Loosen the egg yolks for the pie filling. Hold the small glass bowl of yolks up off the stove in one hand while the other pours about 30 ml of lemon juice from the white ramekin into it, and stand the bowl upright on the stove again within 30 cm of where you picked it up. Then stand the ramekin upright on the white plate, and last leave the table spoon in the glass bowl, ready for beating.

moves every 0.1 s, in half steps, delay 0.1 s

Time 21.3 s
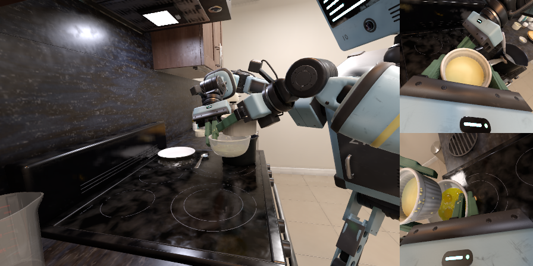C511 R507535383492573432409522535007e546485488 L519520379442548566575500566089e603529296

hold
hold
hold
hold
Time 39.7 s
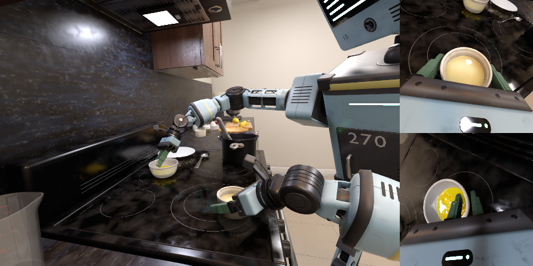C511 R451570442455573449444521580032e545505493 L513572373441548565574500567110e613555299

L500498500
R502490502 L505492495
R503478504 L509482489
R509458509 L516466482
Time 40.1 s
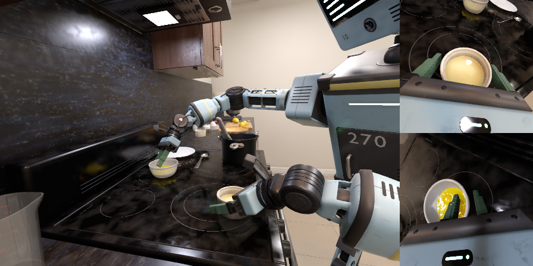C511 R451570442455573449444522580032e545505494 L514571372441548565574500567110e614555299

R515444510500500500540 L523452475
R525440491502498498540e521486523 L526444469498500498500
R535448466504496497540 L528444467497500496500
R542460441508496497540 L531436466491498491500
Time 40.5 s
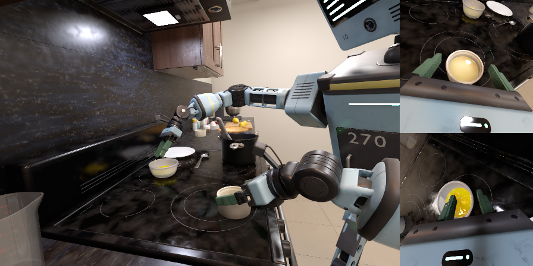C511 R454559443455573449444521580055e549501498 L518561367441548565574500567110e616552292

R548474423509494495540 L533430462486498486500
R551480416509492495500 L534424456480498481500
R551484416509492495500 L534428452476496479500
R549482414509492495500 L532432454476496479500
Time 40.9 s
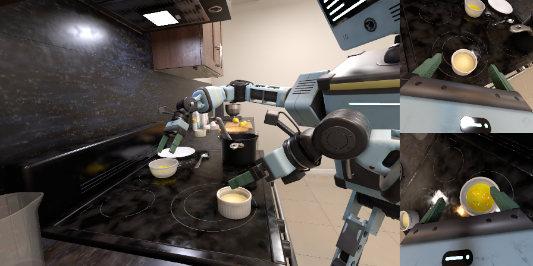C511 R465552428460578452441518579110e549495497 L526546358445560558573500569110e616539284

R549482414509494495500e485460462 L530440457480498481500
R551482414511494495500e485460458 L522456469486500486500
R551480416511492495500 L513474479491500491500
R551480416509492495500 L505488491
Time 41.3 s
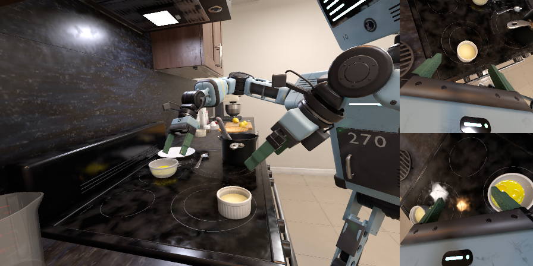C511 R476548409465582456438514577109e546486489 L532533349453574547571500570110e614525280

R553482414508492497500 L502496496498500498500
R557488417508488497500
R564494422508484499500
R571504430506480501500e493478457
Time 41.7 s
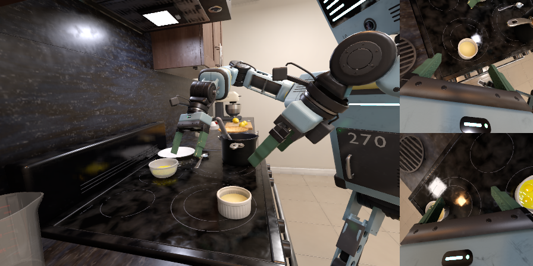C511 R487544391470586459433511573109e544476476 L533531348455576546571500570110e614523280

R578512439506474503500e494486467
R581524452505470505500e497490477
R579532462503468506500
R576534473501468508500
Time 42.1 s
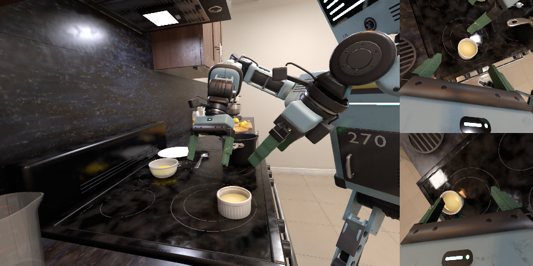C511 R504547377475588459420506560109e543472468 L533531348455576546571500570110e614523280

R569532483501468508500e494510501
R552528490499476506500e491520509
R531520496500486502500e491520509
R514508498500492500500e495512505
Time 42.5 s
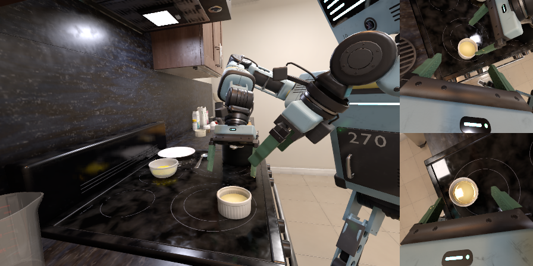C511 R519554373480587454409500541109e542473467 L533531348455576546571500570110e614523280

Re499504504
L500500500
R500500500
hold
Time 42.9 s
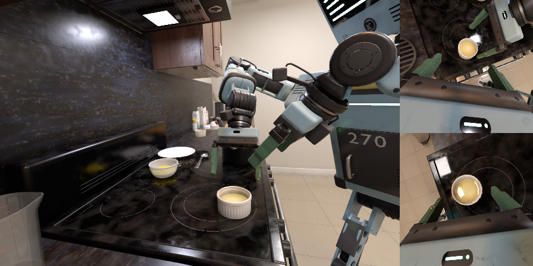C511 R521555373481587454407500538109e541475467 L533531348455576546571500570110e614523280

hold
hold
hold
hold
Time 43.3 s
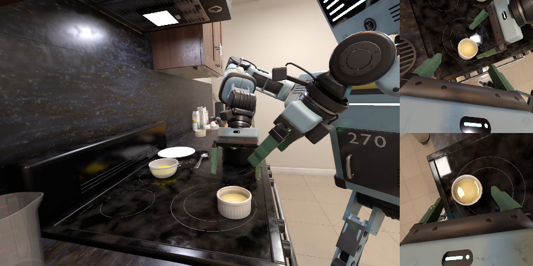C511 R521555373481587454407500538109e541475467 L533531348455576546571500570110e614523280

hold
hold
hold
hold
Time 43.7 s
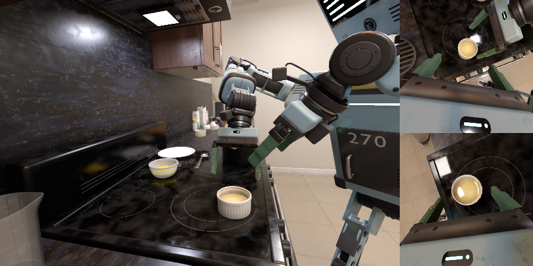C511 R521555373481587454407500538109e541475467 L533531348455576546571500570110e614523280

hold
hold
hold
hold
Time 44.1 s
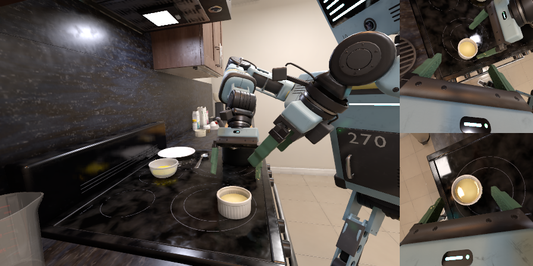C511 R521555373481587454407500538109e541475467 L533531348455576546571500570110e614523280

hold
hold
hold
hold
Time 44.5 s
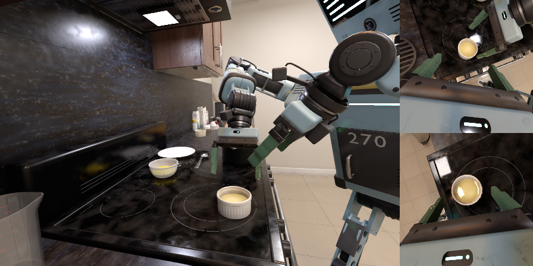C511 R521555373481587454407500538109e541475467 L533531348455576546571500570110e614523280

hold
hold
hold
hold
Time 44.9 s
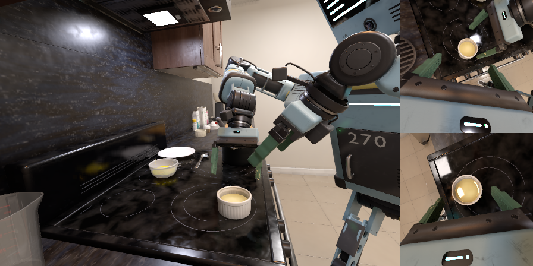C511 R521555373481587454407500538109e541475467 L533531348455576546571500570110e614523280

hold
hold
hold
hold
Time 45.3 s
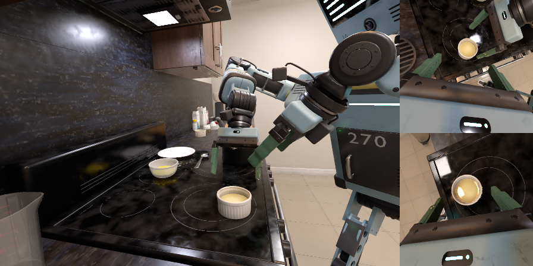C511 R521555373481587454407500538109e541475467 L533531348455576546571500570110e614523280

hold
hold
hold
hold
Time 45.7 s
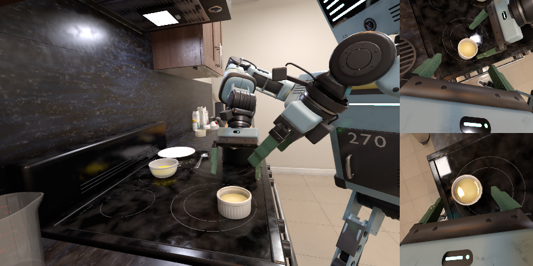C511 R521555373481587454407500538109e541475467 L533531348455576546571500570110e614523280

hold
hold
hold
hold
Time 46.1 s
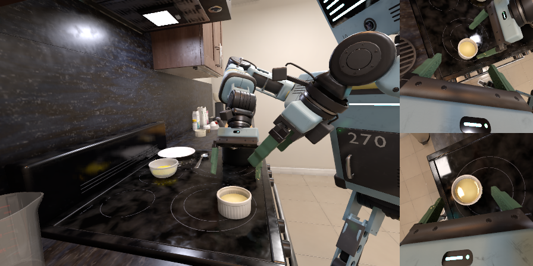C511 R521555373481587454407500538109e541475467 L533531348455576546571500570110e614523280

hold
hold
hold
hold
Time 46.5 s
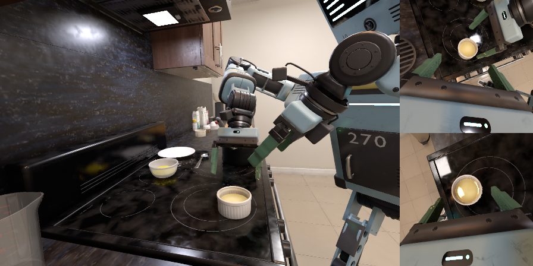C511 R521555373481587454407500538109e541475467 L533531348455576546571500570110e614523280

hold
hold
hold
hold
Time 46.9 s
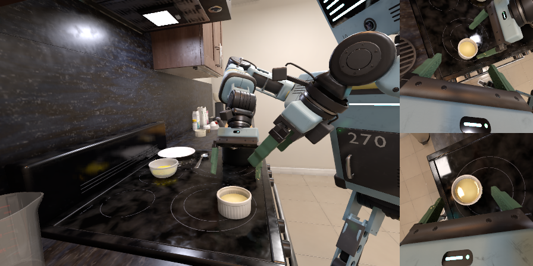C511 R521555373481587454407500538109e541475467 L533531348455576546571500570110e614523280

hold
hold
hold
hold
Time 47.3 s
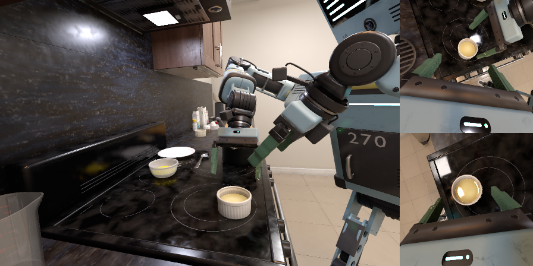C511 R521555373481587454407500538109e541475467 L533531348455576546571500570110e614523280

hold
hold
hold
hold
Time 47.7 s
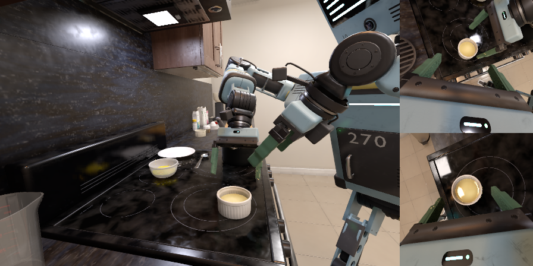C511 R521555373481587454407500538109e541475467 L533531348455576546571500570110e614523280

hold
hold
hold
hold
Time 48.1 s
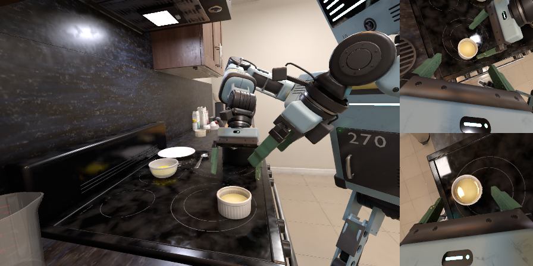C511 R521555373481587454407500538109e541475467 L533531348455576546571500570110e614523280

hold
hold
hold
hold
